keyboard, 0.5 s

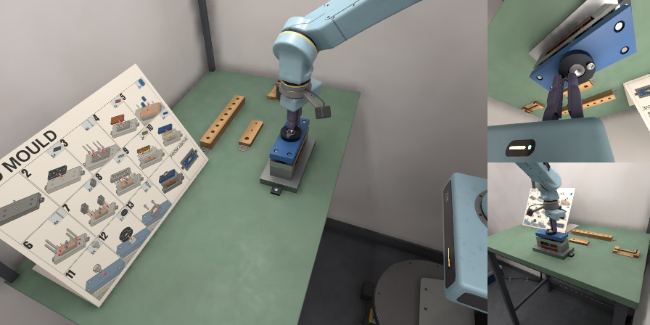R 91 447 564, 0 100 -1, -72 -1 -69, 9. Camera 570, -5 71 70, 100 6 0

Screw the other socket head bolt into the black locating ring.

> a1 w4 e61 x2
